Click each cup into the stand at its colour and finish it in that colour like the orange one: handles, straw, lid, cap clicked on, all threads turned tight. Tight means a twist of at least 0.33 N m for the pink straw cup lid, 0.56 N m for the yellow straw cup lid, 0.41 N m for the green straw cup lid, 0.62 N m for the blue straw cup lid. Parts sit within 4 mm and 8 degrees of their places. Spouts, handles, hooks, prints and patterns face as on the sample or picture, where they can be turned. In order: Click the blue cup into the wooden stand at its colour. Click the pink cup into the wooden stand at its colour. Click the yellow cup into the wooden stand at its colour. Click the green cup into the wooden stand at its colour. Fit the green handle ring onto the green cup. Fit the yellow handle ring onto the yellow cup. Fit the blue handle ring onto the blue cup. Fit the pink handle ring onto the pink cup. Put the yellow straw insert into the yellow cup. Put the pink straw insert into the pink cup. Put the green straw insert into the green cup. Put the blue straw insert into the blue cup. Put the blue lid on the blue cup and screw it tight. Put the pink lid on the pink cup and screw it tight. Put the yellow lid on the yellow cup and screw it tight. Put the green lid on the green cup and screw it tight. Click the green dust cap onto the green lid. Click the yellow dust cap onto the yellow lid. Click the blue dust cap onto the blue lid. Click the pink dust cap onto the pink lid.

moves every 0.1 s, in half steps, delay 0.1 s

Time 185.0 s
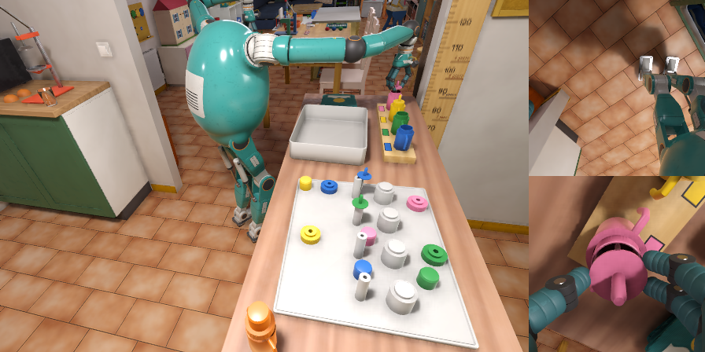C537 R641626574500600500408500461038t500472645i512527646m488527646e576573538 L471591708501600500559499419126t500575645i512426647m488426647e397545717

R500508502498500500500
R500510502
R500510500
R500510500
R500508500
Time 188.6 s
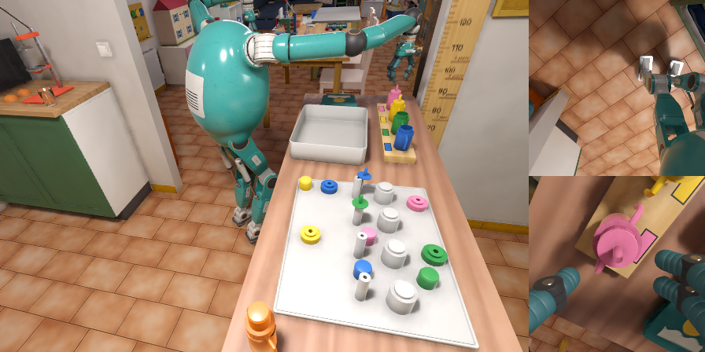C537 R641615574500600499408499461057t500463645i512536646m488536646e576568540 L471591708501600500559499419126t500575645i512426647m488426647e397545717

B493489475
B489484461
B485479450
B482475440
B480473433
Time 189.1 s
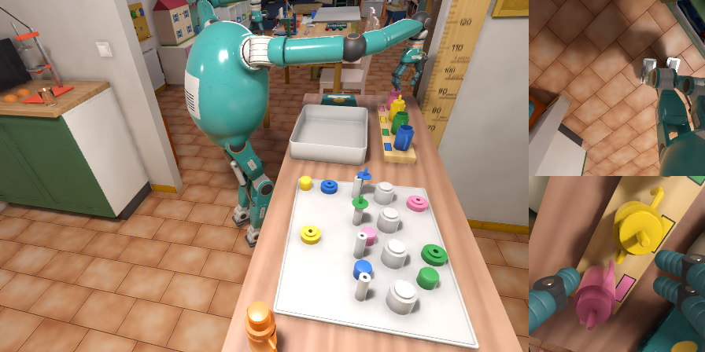C537 R637615539500600499404499474057t500463645i512536646m488536646e566568510 L486591695501600500548499412126t500575645i512426647m488426647e418545713

B478471428
B478470426
B478470426
B479472429
B480474434
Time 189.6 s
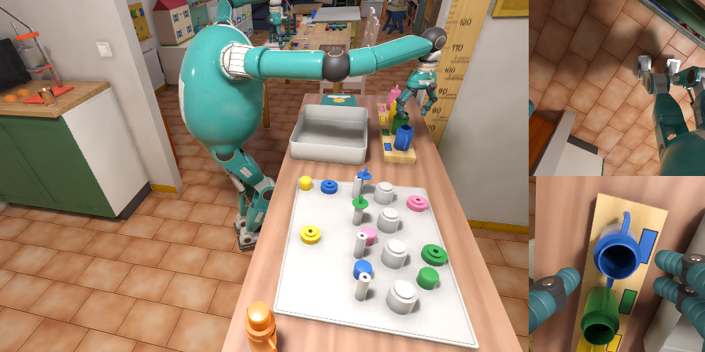C537 R617615477499600499400499498057t500463645i512536646m488536646e544568470 L509591665501600500524500403126t500575645i512426647m488426647e445545702

B482476441
B485480451
B489484461
B493490474
B497495488
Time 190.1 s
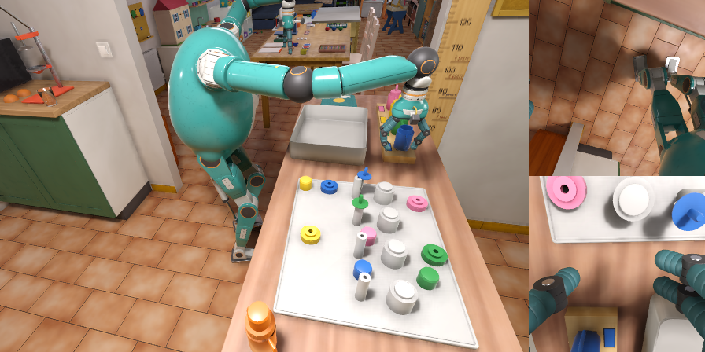C537 R586615428499600500402499520057t500463645i512536646m488536646e513568437 L523591635501600500503500400126t500575645i512426647m488426647e468545685

hold
hold
hold
hold
R488502489
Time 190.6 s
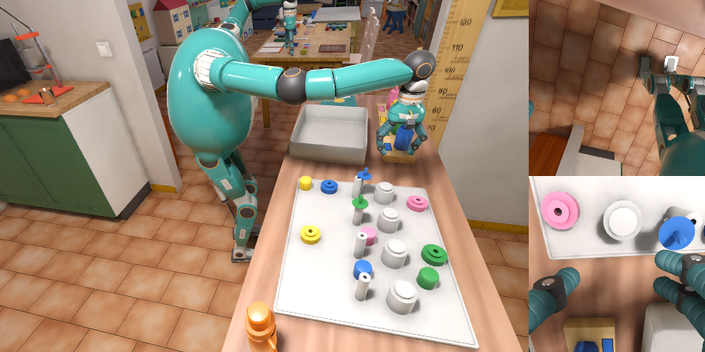C537 R585615427499600499402499521057t500463645i512536646m488536646e512568437 L524591634501600499501499400126t500575645i512426647m488426647e469545684

R477506477500498500500
R459512459500494500500
R441516443501490498500
R427518431501486498500
R421520426500486500500
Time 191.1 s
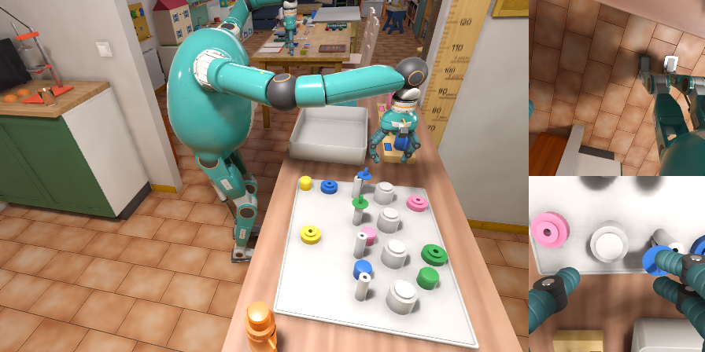C537 R577618418499600499401500517057t500463645i512536646m488536646e503569428 L524591634501600499501499400126t500575645i512426647m488426647e469545684

R427524431500486500500
R438524441501488498500
R450524454501492498500
R464522466500494500500
R479520479
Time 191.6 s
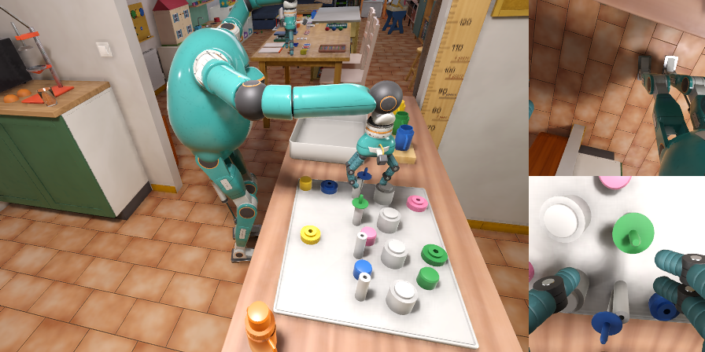C537 R557625400500600500400500505057t500463645i512536646m488536646e483567416 L523591634501600499501499400126t500575645i512426647m488426647e469545684

R491516489
R495510496
hold
R500500500
hold
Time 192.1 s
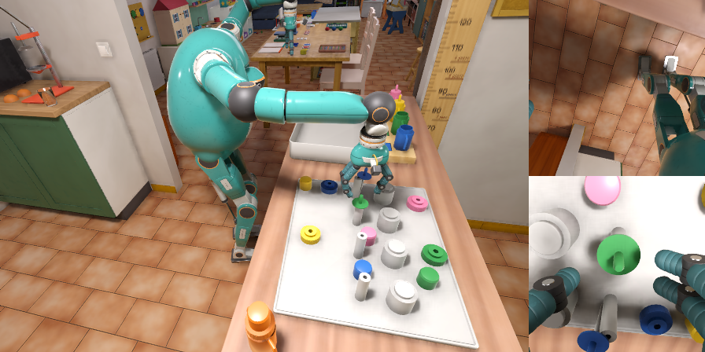C537 R555627398500600500400500504057t500463645i512536646m488536646e482568416 L523591634501600500501499400126t500575645i512426647m488426647e469545684

hold
hold
R502500501
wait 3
R502512501
R500524503
R499534502
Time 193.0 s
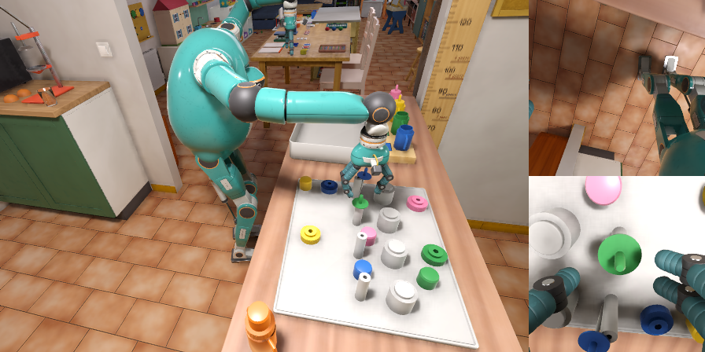C537 R555628399500600500400500504057t500463645i512536646m488536646e482568416 L523591634501600499501499400126t500575645i512426647m488426647e469545684

R500536500502498501500
R500532500
R498526499500500500500
R498518499
R500512500
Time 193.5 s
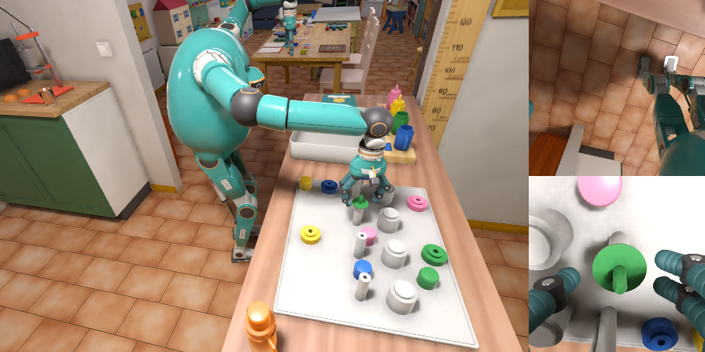C537 R555637399500600500400500504057t500463645i512536646m488536646e483571416 L523591634501600499501499400126t500575645i512426647m488426647e469545684

hold
hold
hold
R500502500t500508500i500492500m500492500
Rt500512500i500488500m500488500
Rt500502500i500499500m500499500
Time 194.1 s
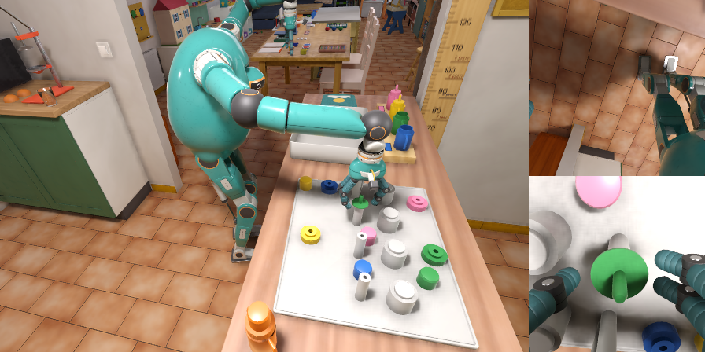C537 R555638399500600500400500504055t500464645i512536646m488535646e483572416 L523591634501600499501499400126t500575645i512426647m488426647e469545684

Rt500504500i500497500m500497500
Rt500507498i500495499m500495499
hold
Rt500499500i500498500m500497500
Rt500501500
